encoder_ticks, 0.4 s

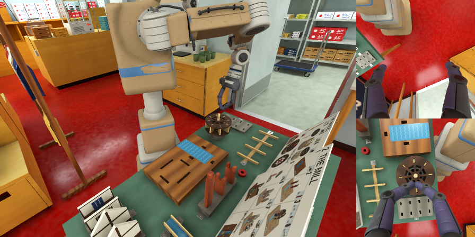R joints 97 8 -121 88 -71 25 56, 318 -173 170, -32 -12 -94, -36 93 0, 0, tips 0 -9 146, 0 4 146. L joints 142 45 -127 125 -73 30 73, 318 317 363, 0 0 -100, -1 100 0, 126, tips 0 75 146, 0 -74 147. Torso joints 619. Base. Camera -70 -834 597, 20 81 -55, 96 -27 -4
3155,2135,674,3051,1239,2329,2688,0,0,-9,146,0,4,146,3664,2561,608,3465,1218,2388,2876,126,0,75,146,0,-74,147,619,0,0,2048

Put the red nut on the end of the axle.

3167,2197,667,3092,1236,2317,2673,11,0,-19,146,0,15,147,3664,2560,608,3466,1218,2388,2878,126,0,75,146,0,-74,147,619,0,0,2048
